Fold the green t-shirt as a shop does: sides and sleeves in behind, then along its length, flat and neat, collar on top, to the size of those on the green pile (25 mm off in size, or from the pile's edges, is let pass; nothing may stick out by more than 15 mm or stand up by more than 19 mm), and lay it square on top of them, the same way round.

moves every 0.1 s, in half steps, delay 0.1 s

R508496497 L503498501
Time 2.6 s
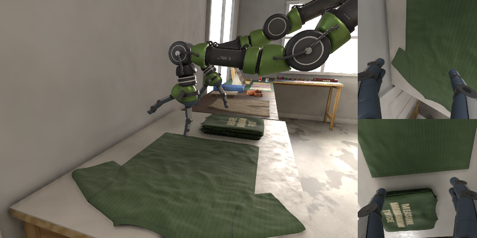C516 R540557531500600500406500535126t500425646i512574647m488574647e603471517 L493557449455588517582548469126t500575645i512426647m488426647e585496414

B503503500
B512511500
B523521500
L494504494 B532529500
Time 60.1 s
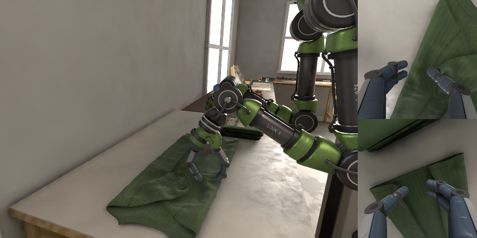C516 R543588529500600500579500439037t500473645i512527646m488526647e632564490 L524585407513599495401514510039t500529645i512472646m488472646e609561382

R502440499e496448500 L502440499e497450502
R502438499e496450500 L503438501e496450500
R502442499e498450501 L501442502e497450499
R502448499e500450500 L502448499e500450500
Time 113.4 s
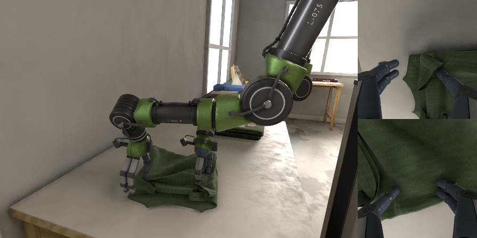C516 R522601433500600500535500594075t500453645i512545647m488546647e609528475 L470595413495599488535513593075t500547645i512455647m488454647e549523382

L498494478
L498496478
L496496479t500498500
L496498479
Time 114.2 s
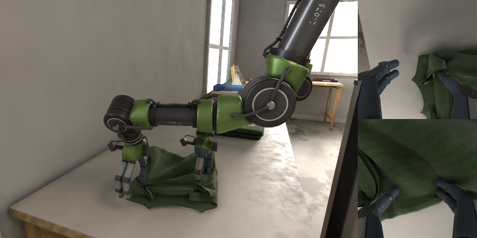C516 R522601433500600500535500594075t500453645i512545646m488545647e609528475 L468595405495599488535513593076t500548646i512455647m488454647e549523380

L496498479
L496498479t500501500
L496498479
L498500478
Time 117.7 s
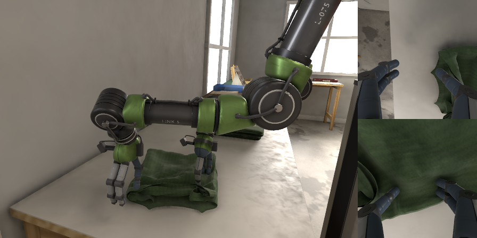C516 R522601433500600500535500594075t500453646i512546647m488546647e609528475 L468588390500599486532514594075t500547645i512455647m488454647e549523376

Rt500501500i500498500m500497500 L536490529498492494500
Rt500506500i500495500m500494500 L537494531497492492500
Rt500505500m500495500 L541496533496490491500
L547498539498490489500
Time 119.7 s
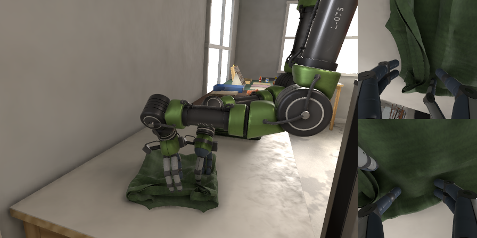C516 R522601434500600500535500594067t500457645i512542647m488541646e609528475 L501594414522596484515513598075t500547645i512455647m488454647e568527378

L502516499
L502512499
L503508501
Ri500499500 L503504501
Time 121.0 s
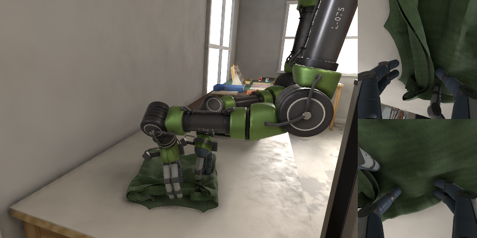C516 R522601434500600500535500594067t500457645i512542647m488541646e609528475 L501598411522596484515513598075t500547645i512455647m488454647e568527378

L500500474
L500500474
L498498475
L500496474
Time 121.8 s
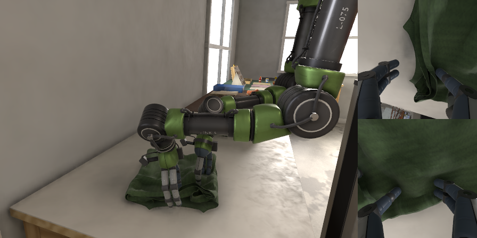C516 R522601434500600500535500594067t500457645i512542647m488541646e609528475 L500598402522596484515513598075t500547645i512455647m488454647e569528376

L500498474
L500498474
L500500474
L498502475
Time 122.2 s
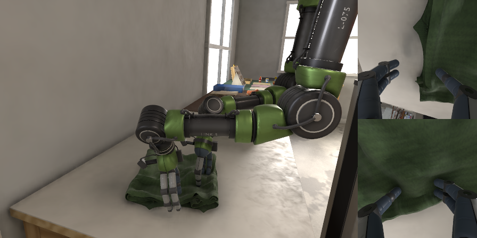C516 R522601434500600500535500594067t500457645i512542647m488541646e609528475 L500597397522596484515513598075t500547645i512455647m488454647e569528376

L500502474
L498500475
L497500473
L497500473
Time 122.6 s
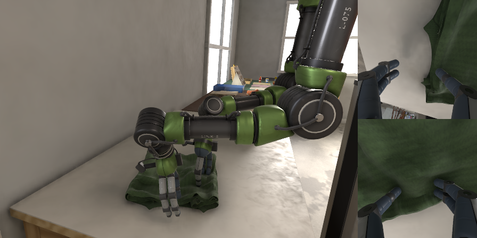C516 R522601434500600500535500594067t500457645i512542647m488541646e609528475 L499598392522596484515513598075t500547645i512455647m488454647e569528375

L498502471
L498502471
L498502471
L499500472
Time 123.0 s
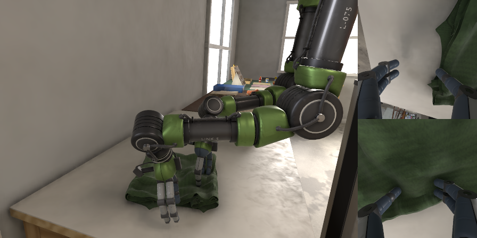C516 R522601434500600500535500594067t500457645i512542647m488541646e609528475 L499598387522596484515513598075t500547645i512455647m488454647e569528375

L499500477
L499500479
L499496484
L500492486
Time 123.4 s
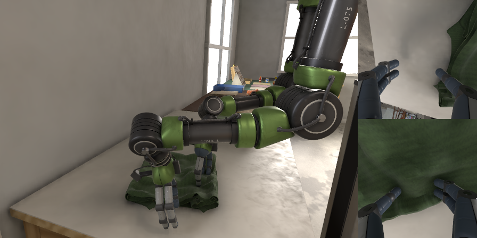C516 R522601434500600500535500594067t500457645i512542647m488541646e609528475 L498599383522596484515513598075t500547645i512455647m488454647e568527374

L501484487
L502478489
L502472492
L503472493
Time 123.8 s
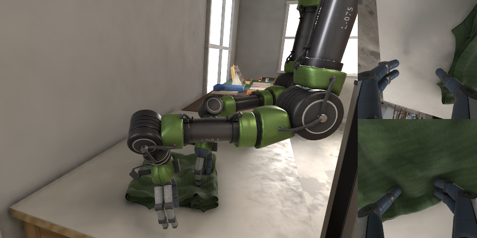C516 R522601434500600500535500594067t500457645i512542647m488541646e609528475 L498596381522596484515513598075t500547645i512455647m488454647e569527374

L502474496
L502480499
L500486500
hold
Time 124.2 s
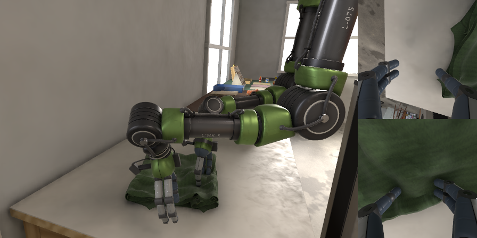C516 R522601434500600500535500594067t500457645i512542647m488541646e609528475 L498592380522596484515513598075t500547645i512455647m488454647e569528374

hold
hold
R503500501t500503500i500497500m500496500 L497496499499506503500t500495500i500504500m500504500
R503498501t500515498i500488499m500488499 L491492497499510506500t500488500i500512500m500512500
R503496501t500528494i500478496m500478496 L482488495498518508500m500512500
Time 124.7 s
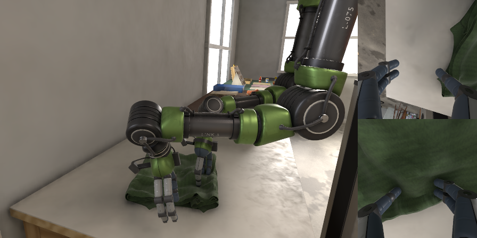C516 R522601434500600500535500594067t500457645i512542647m488541646e609528475 L498591380522596484515513598074t500546645i512455647m488455647e569528374

R503494501t500536488i500470493m500470493 L475486495498524511500t500491500i500507500m500506500
R503490501t500529489i500474493m500474493 L468484495495532515500t500498500m500502500
R503488501t500514496i500484497m500483497 L462482493495538518500t500491499i500507499m500507499
R503486501t500501503i500495501m500494501 L458480494495542518500t500481495i500515497m500516497
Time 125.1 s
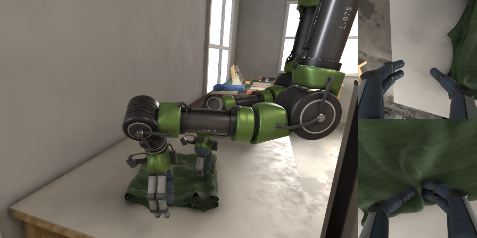C516 R522600434500600500535500594005t500492636i512514641m488514641e609528475 L493589379513597480528516595052t500535645i512465647m488465647e567527374

R502484499t500493506i500501503m500501503 L457480497496542517500t500496500i500503500m500503500
R500484500t500493506i500503503m500503503 L458480498495544515500t500507502i500496501m500496501
R502484499t500493505i500503503m500503503 L460482500497544514500t500512503
R503482501t500495503i500503502m500503502 L459484503496544512500
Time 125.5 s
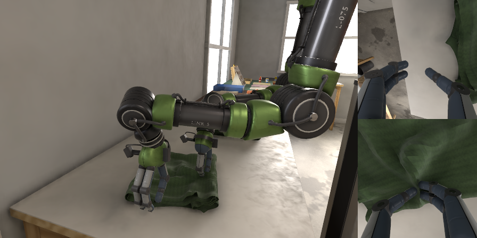C516 R522597433500600500535500594004t500490641i512511643m488511643e610528475 L485586378497597476549522584038t500527644i512472646m488471646e564527375

R503480501t500497502 L460488504496544512500i500498500
R501480502t500488502i500512501m500512501 L461492506496544512500
R503482501t500480502i500520502m500520502 L465496508495544510500
R503488501m500518501 L476496506497530507500
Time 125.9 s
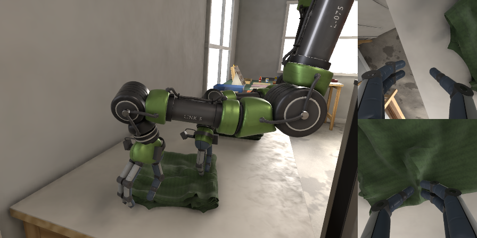C516 R522594433500600500535500594015t500483644i512515645m488515645e610528475 L477584378483596477568529567049t500534646i512467647m488467647e561526375

hold
Rt500496500i500504500
hold
hold
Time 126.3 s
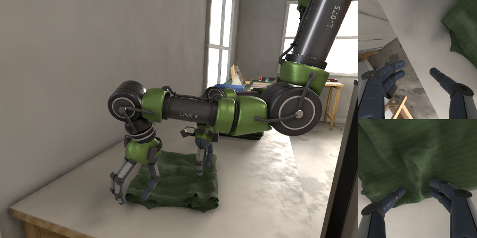C516 R522593434500600500535500594050t500466646i512533647m488533646e611528476 L473584379477595478576531557050t500534646i512467647m488467647e559526376

R503496501 L495498503499510503500
R503494501 L483500506496524505500
R503490501 L473500510495538508500
R501486502 L470500512495542508500
R501482502 L469498515496544505500
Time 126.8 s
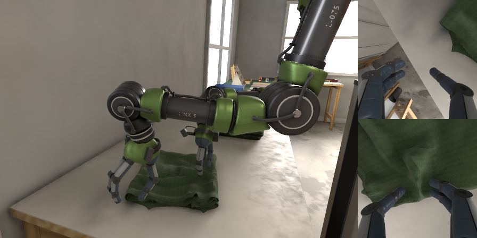C516 R522592433500600500535500594050t500466646i512533647m488533646e611528476 L471584380473594480581534547050t500534646i512467647m488467647e558526376

R503480501 L473498517496544505500
R503478501 L476498518497546502500
R502478499 L479498519497546502500
R503480501 L481498522496546500500
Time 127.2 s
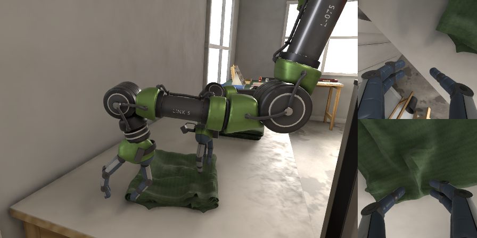C516 R522589434500600500535500594050t500466646i512533647m488533646e611528476 L465584383465593486590537523050t500534646i512467647m488467647e555525377

R503484501 L482498528496546500500
R504486502500498500500 L485498539496548500500
R505490504503496501500 L488498548496550500500
R507492507504494500500 L495498558494552499500
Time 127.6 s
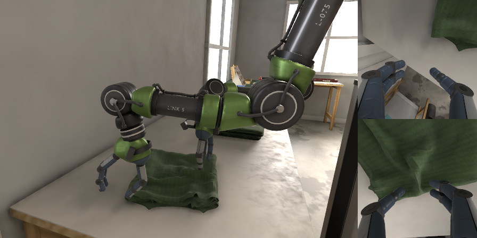C516 R522586434500600500535500594050t500466646i512533647m488533646e611528476 L461584387462592495593538495050t500534646i512467647m488467647e552524378

R508492509504494500500 L499498568495554496500
R510492512503494501500 L504498576495556496500
R513492513503494501500 L508498583494558494500
R515494516 L516498587494560494500
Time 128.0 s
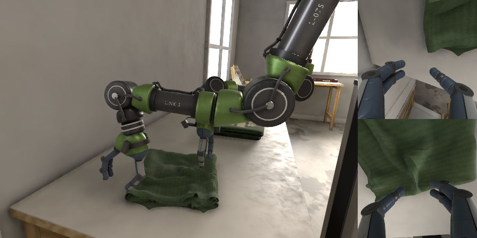C516 R523585435500600502531498595050t500466646i512533647m488533646e612528476 L460584399464593504586535464050t500534646i512467647m488467647e549523382

R515494516503496498500 L521496591494560494500
R515494516504494500500 L525498594493560493500
R514496515504494500500 L530498595491560494500
R514498515 L537498593490560492500
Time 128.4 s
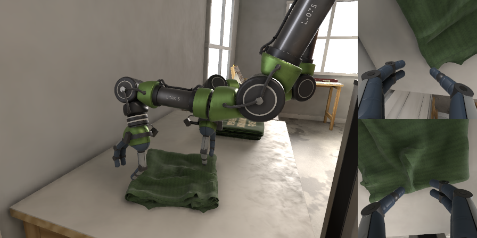C516 R526584438500600504528496596050t500466646i512533647m488533646e614528477 L463584415470595513568530434050t500534646i512467647m488467647e548522387

R515500516502498499500 L540498591490558492500
R515500516 L542498587490558492500
R515500516503500501500 L545500580490556492500
R514500515503500501500 L546498575490556492500
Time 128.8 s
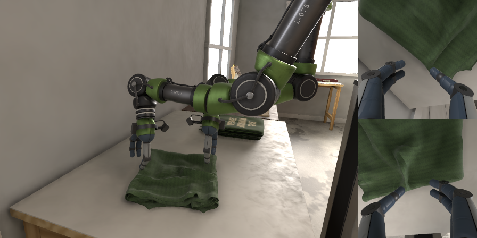C516 R528584441501600505527495596050t500466646i512533647m488533646e616528477 L470584432480597516541523412050t500534646i512467647m488467647e547521393

R517500515 L546498570487554492500
R517500515503500501500 L545498562487552492500
R517500515 L543500555486548493500
R517500515502500499500 L537500545486544493500
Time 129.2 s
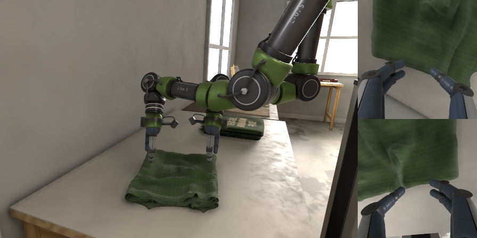C516 R530584444500600507527494596050t500466646i512533647m488533646e619528478 L478584445491599513510514401050t500534646i512467647m488467647e548519400

R517502515502500499500 L531500537486542493500
R516502514 L524500525486536493500
R514502510503500501500 L518500517487530494500
R512502507 L511500510491520497500
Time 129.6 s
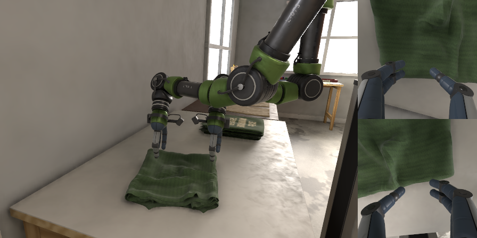C516 R533584447501600508527492596050t500466646i512533647m488533646e622528479 L484584452498600506484505401050t500534646i512467647m488467647e548518405

R509502506 L507500503493514497500
L503500501496508498500
L502498499497504499500
hold
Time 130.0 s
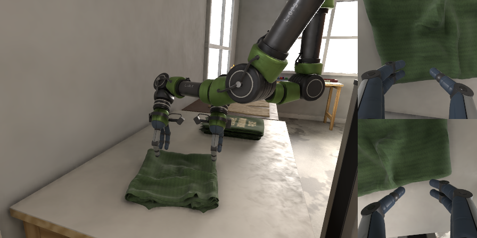C516 R534585448500600509527492596050t500466646i512533647m488533646e623528479 L485584453500600501474501403050t500534646i512467647m488467647e548517407

hold
hold
hold
L502500499
L501500497
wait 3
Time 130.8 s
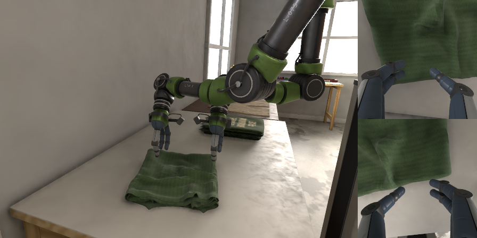C516 R534585448501600509527492596050t500466646i512533647m488533646e623528479 L485585453500600500474500404050t500534646i512467647m488467647e548517407

B501498500
B506489500
R502498499 B514476500
L502500506 B522465500
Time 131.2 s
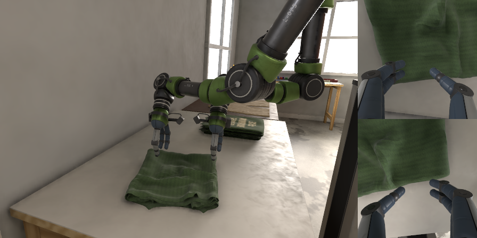C516 R534584450500600509527491596050t500466646i512533647m488533646e623528481 L484584455500600501474501404050t500534646i512467647m488467647e547517409

R500502512 B525460500
B523462500
B517471500
B508486500
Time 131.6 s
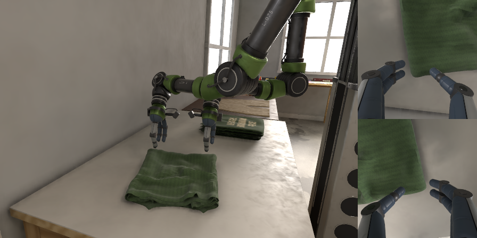C516 R530585472501600508527492596050t500466646i512533647m488533646e620528499 L480585477501600499474499404050t500534646i512467647m488467647e544517428

hold
hold
hold
hold
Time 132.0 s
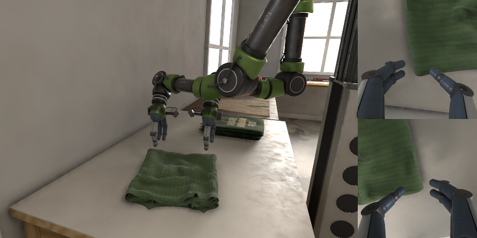C516 R531584471500600509527491596050t500466646i512533647m488533646e619528503 L481584475500600500474500404050t500534646i512467647m488467647e544517431

hold
hold
hold
hold
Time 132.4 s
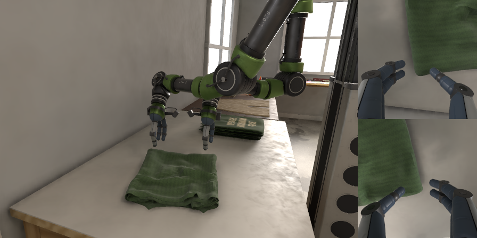C516 R530585473501600508527492596050t500466646i512533647m488533646e619528503 L480585477501600500474500404050t500534646i512467647m488467647e543517431

hold
hold
hold
R501504502498500501500 L501504502
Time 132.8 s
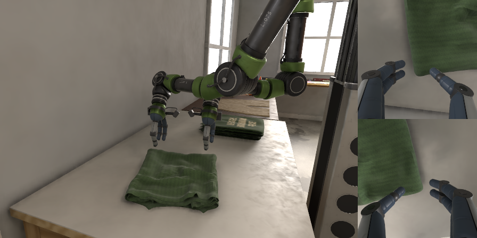C516 R530585472500600509527492596050t500466646i512533647m488533646e619528503 L481584476500600500474500404050t500534646i512467647m488467647e544517431

R503508501496500500500 L503508501498500501500
R506514501493500500500 L503514498496500500500
R506520501491500501500 L505518497494500502500
R506524501489500502500 L503522498494500502500
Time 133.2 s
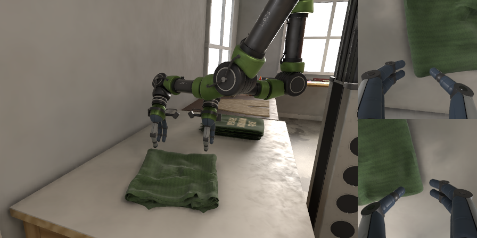C516 R531586472500600506527494596050t500466646i512533647m488533646e620528503 L481586477500600498474498404050t500534646i512467647m488467647e543517432

R503526501487500501500 L504526500494500502500
R503526501487500501500 L504526500493500500500
R504526502487500501500 L503526498493500500500
R503524501488500500500 L502522499494500502500
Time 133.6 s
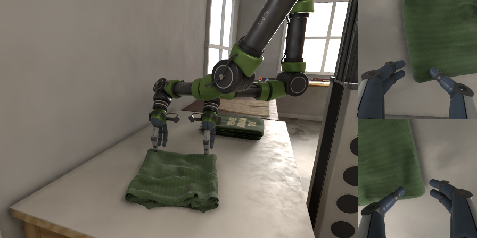C516 R531591472500600498527502596050t500466646i512533647m488533646e621528503 L481591477500600494474494404050t500534646i512467647m488467647e542515434

R503522501491500501500 L503522498494500502500
R502522499493500500500 L503522498
R502522499494500502500 L502522499496500500500
R502522499496500500500 L502520499
